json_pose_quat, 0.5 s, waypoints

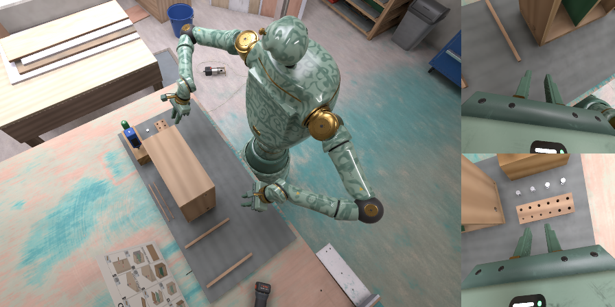R 449 -273 144, 42 0 -91, -1 -100 0, 27. L 398 250 135, 44 -36 -82, -64 -77 0, 27. Base. Camera 647 444 1183, -28 -35 -89, -83 56 4
{"right": {"position": [0.449, -0.273, 0.144], "rotation": [0.001, 0.977, -0.003, 0.215], "gripper": 0.027}, "left": {"position": [0.398, 0.250, 0.135], "rotation": [0.100, 0.898, -0.324, 0.280], "gripper": 0.027}, "base": [0.000, 0.000, 0.000]}

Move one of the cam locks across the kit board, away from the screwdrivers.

{"right": {"position": [0.448, -0.273, 0.116]}, "left": {"position": [0.397, 0.250, 0.108]}}
